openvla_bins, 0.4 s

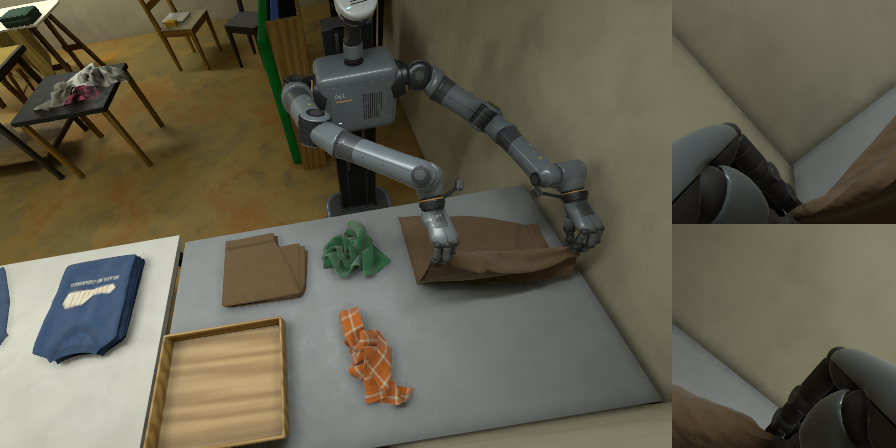R 291 88 823, 14 78 61, 12 60 -79, 0, tips 17 35 124, 24 50 125, 6 51 125, -13 48 121. L 706 68 906, 17 84 51, -10 -50 86, 1, tips 16 -34 124, 24 -51 125, 6 -52 126, -13 -48 121. Base. Camera 999, -10 -56 -82

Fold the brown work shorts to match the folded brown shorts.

128 127 130 128 128 128 0 128 128 128 128 128 128 128 128 128 128 128 128 128 127 129 128 128 128 0 128 128 128 128 128 128 128 128 128 128 128 128 128 128 128
